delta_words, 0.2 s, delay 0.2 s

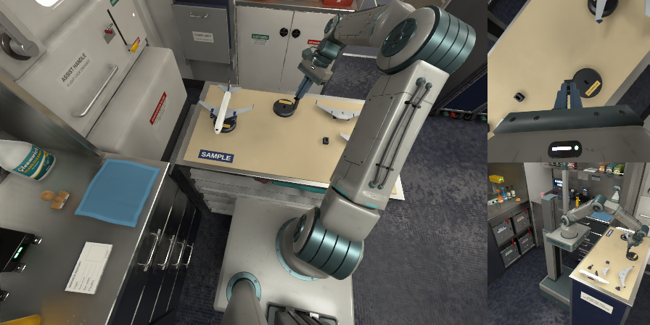R 218 553 585, -34 91 -23, -55 1 84, 5. Base. Camera 689, 0 89 46, 100 0 0

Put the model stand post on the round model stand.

R left 24 down 9 away 34 ccw 31 close 5 B500500500
